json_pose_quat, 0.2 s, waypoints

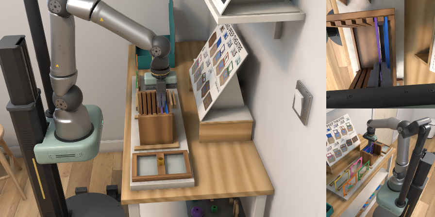R 405 -120 160, 0 0 -100, 100 1 0, 3. Camera 374 -1285 871, 3 85 -53, 100 -5 -3
{"arm": {"position": [0.405, -0.120, 0.160], "rotation": [0.002, -0.705, -0.709, -0.001], "gripper": 0.003}}

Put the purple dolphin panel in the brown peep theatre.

{"arm": {"gripper": 0.018}}
